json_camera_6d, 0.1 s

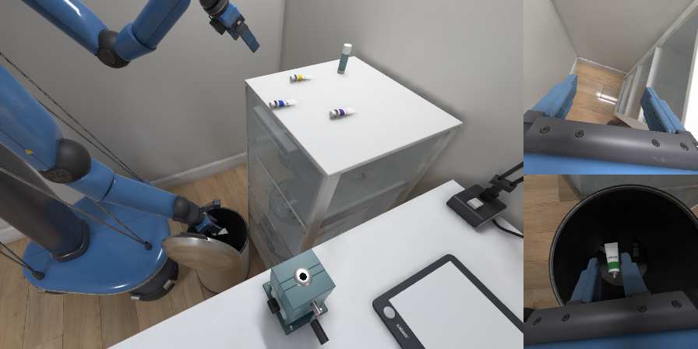R -180 198 966, 35 42 84, 55 63 -54, 32. L -52 -412 769, 48 25 84, 58 63 -52, 94. Camera 1227, 3 -66 -75
{"right": {"position": [-0.180, 0.198, 0.966], "rotation": [0.760, -0.650, 0.008, 0.549, 0.635, -0.544], "gripper": 0.032}, "left": {"position": [-0.052, -0.412, 0.769], "rotation": [0.659, -0.735, -0.159, 0.576, 0.629, -0.521], "gripper": 0.094}}

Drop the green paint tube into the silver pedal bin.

{"right": {"position": [-0.180, 0.199, 0.966], "rotation": [0.763, -0.647, 0.010, 0.548, 0.639, -0.540], "gripper": 0.046}, "left": {"position": [-0.052, -0.412, 0.769], "rotation": [0.659, -0.735, -0.159, 0.577, 0.629, -0.521], "gripper": 0.094}}
